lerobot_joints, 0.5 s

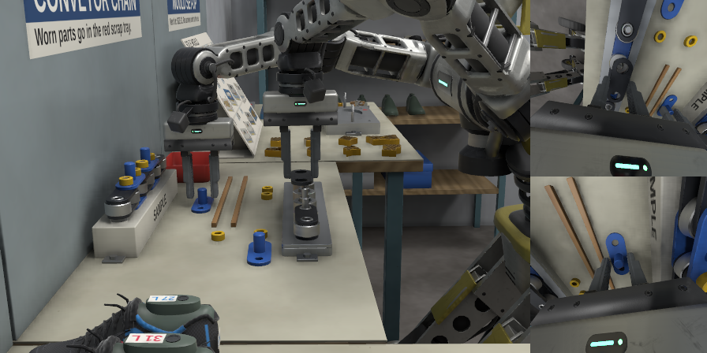R joints 104 -15 -113 38 -61 85 -42, 525 81 28, -1 0 -100, 100 2 -1, 30. L joints -43 140 55 120 -60 74 -23, 357 155 81, 0 0 -100, 100 3 0, 31. Torso joints 291. Base. Camera 343 1154 326, 7 -97 -25, -100 -6 -3
{"right_j1.pos": 103.7, "right_j2.pos": -15.3, "right_j3.pos": -113.0, "right_j4.pos": 38.2, "right_j5.pos": -60.7, "right_j6.pos": 85.1, "right_j7.pos": -41.7, "right_grip.pos": 27, "left_j1.pos": -43.1, "left_j2.pos": 140.5, "left_j3.pos": 55.4, "left_j4.pos": 119.8, "left_j5.pos": -59.6, "left_j6.pos": 73.6, "left_j7.pos": -23.4, "left_grip.pos": 28, "t1.pos": 290.5, "forward.pos": 0.0, "left.pos": 0.0, "turn_left.pos": 0.0}

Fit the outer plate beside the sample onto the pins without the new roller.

{"right_j1.pos": 103.5, "right_j2.pos": -15.5, "right_j3.pos": -113.0, "right_j4.pos": 37.6, "right_j5.pos": -60.7, "right_j6.pos": 85.2, "right_j7.pos": -42.0, "right_grip.pos": 0, "left_j1.pos": -45.7, "left_j2.pos": 141.3, "left_j3.pos": 54.0, "left_j4.pos": 122.1, "left_j5.pos": -63.0, "left_j6.pos": 69.9, "left_j7.pos": -20.6, "left_grip.pos": 0, "t1.pos": 290.3, "forward.pos": 0.0, "left.pos": 0.0, "turn_left.pos": 0.0}
